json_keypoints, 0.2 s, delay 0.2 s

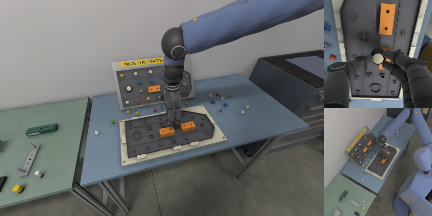R 605 -60 89, -1 -1 -100, -98 -22 1, 21, tips 0 -22 176, 15 21 178, -15 21 178. Head -2 43. Camera 139 -7 595, 73 -2 -68, -3 -100 0
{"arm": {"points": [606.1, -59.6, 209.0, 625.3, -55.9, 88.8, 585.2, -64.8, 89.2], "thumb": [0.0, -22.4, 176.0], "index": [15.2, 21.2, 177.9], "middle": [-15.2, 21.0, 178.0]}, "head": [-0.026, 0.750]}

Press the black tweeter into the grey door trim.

{"arm": {"points": [583.1, 43.0, 209.9, 594.9, 45.9, 89.8, 569.1, 40.1, 90.1], "thumb": [0.0, -14.4, 173.3], "index": [15.2, 14.1, 175.4], "middle": [-15.2, 13.3, 175.5]}}
